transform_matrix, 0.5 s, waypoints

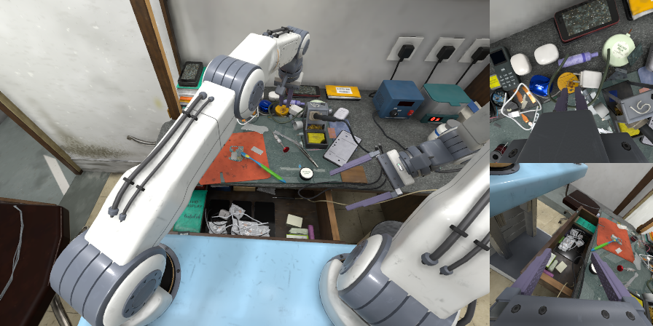R 512 -222 91, -16 81 -56, 89 36 27, 80. L 876 -103 53, 22 -6 -97, -27 -96 0, 13. Camera 233 4 575, 58 3 -81, 6 -100 0
right matrix: -0.427 0.890 -0.159 0.512 0.456 0.364 0.813 -0.222 0.781 0.274 -0.561 0.091; gripper: 0.080
left matrix: 0.939 -0.266 0.219 0.876 -0.259 -0.964 -0.059 -0.103 0.227 -0.002 -0.974 0.053; gripper: 0.013

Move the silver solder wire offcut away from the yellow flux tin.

right matrix: -0.434 0.887 -0.158 0.512 0.456 0.367 0.811 -0.222 0.777 0.279 -0.564 0.091
left matrix: 0.937 -0.308 0.164 0.881 -0.303 -0.951 -0.053 -0.094 0.172 0.000 -0.985 0.023
